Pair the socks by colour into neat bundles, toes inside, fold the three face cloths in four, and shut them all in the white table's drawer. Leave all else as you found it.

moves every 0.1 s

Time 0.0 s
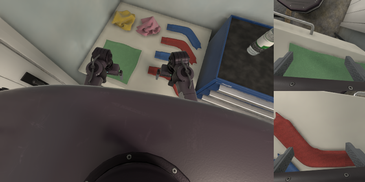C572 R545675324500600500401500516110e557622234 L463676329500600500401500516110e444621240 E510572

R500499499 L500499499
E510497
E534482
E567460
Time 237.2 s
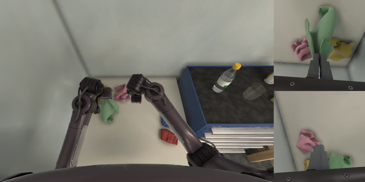C555 R501652349501593537497537407000e557621264 L456651345500593536400500500003e441626240 E500554

hold
R500503495503506504510
R499507490505512507514
R498509488506514508500
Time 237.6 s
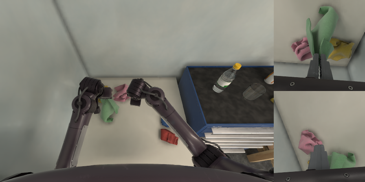C555 R500654346499591541483541410004e562622262 L456651345500593536400500500003e441626240 E500554

R497509489507515509521
R496509490507515509500
R496509490506514509506
R495510491506514509500
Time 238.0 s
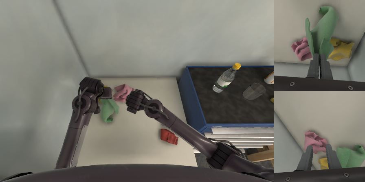C555 R498658342498586550458545421027e573619264 L456651345500593536400500500003e441626240 E500554

R494510491506514508507
R494509491506514508500
R493509492506514509506
R493510492506514509500
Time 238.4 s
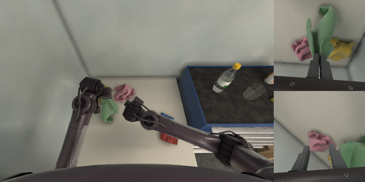C555 R495663339499581559436544437040e579615271 L456651345500593536400500500003e441626240 E500554

R493510493506513509500
R493510493506513510500
R491510492506512511500
R490510492506511512500
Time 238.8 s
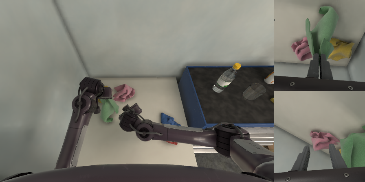C555 R492668336498575566419538455040e578611277 L456651345500593536400500500003e441626240 E500554

R489510493506511512500
R488510493506512512500
R486511493506512512500
R485511495507511512500
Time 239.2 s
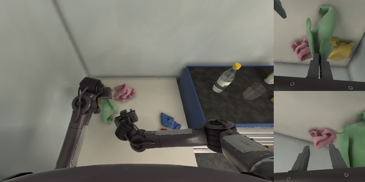C555 R486673334498568573406524474040e571610281 L456651345500593536400500500003e441626240 E500554

R484511495507511512500
R482511496506512511500
R479511497506512511500
R472512500506510512500
